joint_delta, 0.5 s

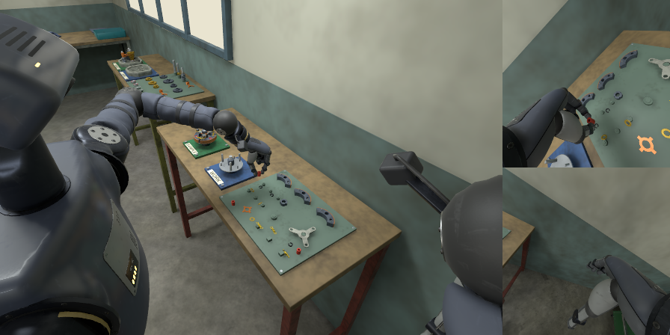R joints 100 60 -62 111 -101 98 -133, 505 -275 356, 0 0 -100, 100 0 0, 96, tips 15 -12 123, 21 106 124, 4 106 125, -13 107 122, -28 104 102. L joints 58 83 -66 120 57 -58 48, 488 371 99, 0 0 -100, -100 -4 0, 2, tips 15 -34 124, 16 -57 126, 6 -44 69, -10 -42 60, -22 -40 55. Torso joints 703. Base. Camera 234 -338 672, 24 77 -60, 95 -30 0

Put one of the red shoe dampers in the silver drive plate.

R500500500500500500500500 L470644503384708641251498t500496500i500504499m500500500r500500500l500500500 B500500500
